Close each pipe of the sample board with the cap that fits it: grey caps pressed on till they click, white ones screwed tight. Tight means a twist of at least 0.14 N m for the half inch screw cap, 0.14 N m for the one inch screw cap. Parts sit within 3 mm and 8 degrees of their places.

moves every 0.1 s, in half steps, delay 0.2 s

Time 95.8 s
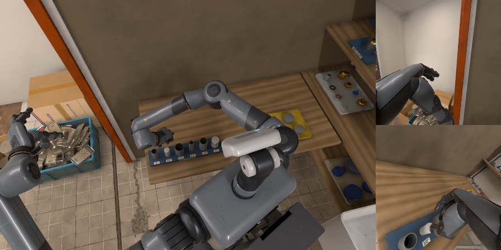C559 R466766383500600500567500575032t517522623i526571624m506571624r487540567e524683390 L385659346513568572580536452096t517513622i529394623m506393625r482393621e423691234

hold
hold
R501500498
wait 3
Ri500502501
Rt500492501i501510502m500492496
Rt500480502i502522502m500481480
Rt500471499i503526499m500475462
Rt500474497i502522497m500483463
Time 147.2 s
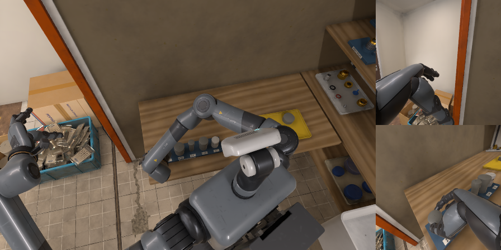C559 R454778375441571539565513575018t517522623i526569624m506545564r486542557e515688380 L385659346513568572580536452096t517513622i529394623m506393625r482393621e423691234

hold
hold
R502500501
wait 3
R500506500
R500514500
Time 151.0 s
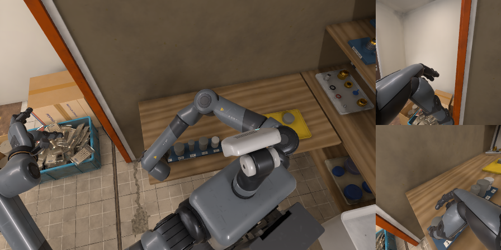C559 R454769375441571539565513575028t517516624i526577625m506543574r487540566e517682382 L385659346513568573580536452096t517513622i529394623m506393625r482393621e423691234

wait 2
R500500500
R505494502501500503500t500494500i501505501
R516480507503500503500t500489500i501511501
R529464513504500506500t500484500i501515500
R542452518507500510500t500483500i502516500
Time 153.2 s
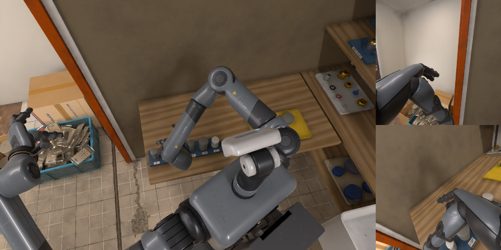C559 R472751384432558545563515576069t517487622i529602625m506543575r487540567e528666392 L385659346513568572580536452096t517513622i529394623m506393625r482393621e423691234

hold
hold
hold
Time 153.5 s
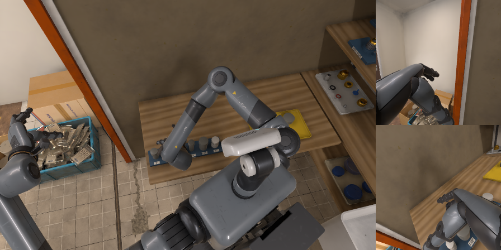C559 R472751384432558545563515576069t517487622i529602625m506543575r487540567e528666392 L385659346513568572580536452096t517513622i529394623m506393625r482393621e423691234

hold
hold
hold
hold
hold
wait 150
done
